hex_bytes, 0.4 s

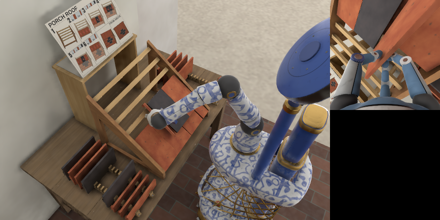R -68 1179 916, -12 74 67, -65 45 -61, 4, tips 0 -15 145, 2 6 145, -7 5 143. Base. Camera 2173, -1 78 63, 100 1 0

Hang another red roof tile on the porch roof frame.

7D3AC190BBB18427F0C97800800800800800800800800800800800800
